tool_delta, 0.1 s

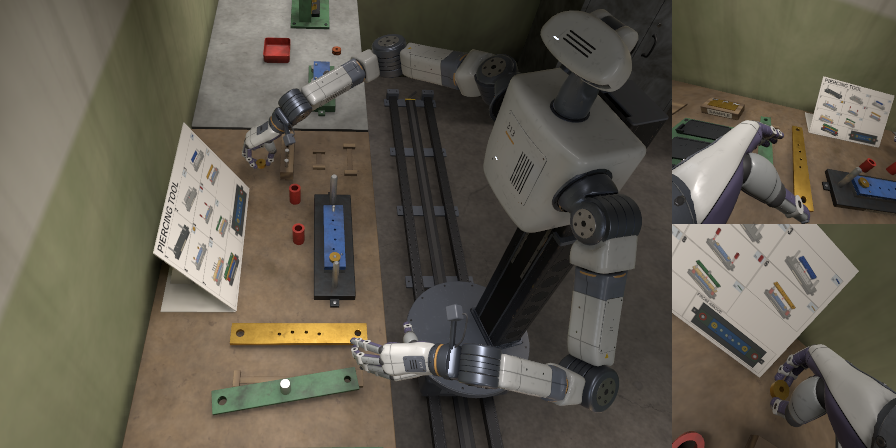R -171 1116 1089, 0 100 1, -100 0 -7, 21, tips 15 27 124, 25 63 126, 6 64 125, -11 43 56, -22 42 51. L 138 990 483, -28 64 72, 93 0 37, 96, tips 15 12 123, 21 -106 124, 4 -106 125, -13 -107 122, -28 -104 102. Base. Camera 1219, 3 79 61, 100 -4 0

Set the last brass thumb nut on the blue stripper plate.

R511486496500501481485t503522493i497488496m500491497r500500500l501500500 L500500500 B500500500
